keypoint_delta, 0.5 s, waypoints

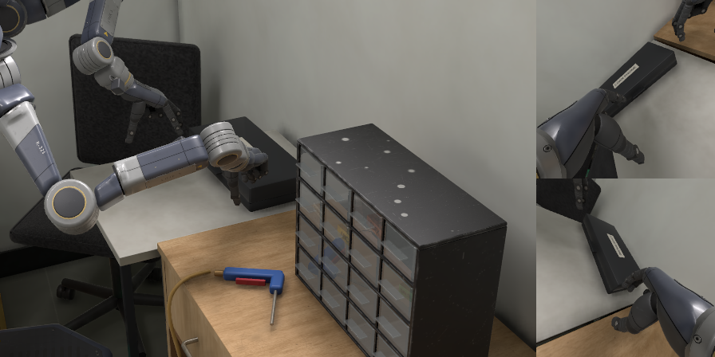R -57 918 1651, 7 98 19, 31 -20 93, 60, tips 15 9 124, 24 84 126, 6 84 126, -10 40 66, -22 39 60. L -269 881 1849, 3 100 1, -93 3 -36, 96, tips 15 12 123, 24 -106 124, 7 -106 126, -10 -40 66, -21 -40 59. Base. Camera 996, 0 48 88, 100 0 0

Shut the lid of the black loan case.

R500500500t500501500i500500500m500500500r500500500l500500500 L478482506494498500497504493t500500500i500500500m500500500r500500500l501500499
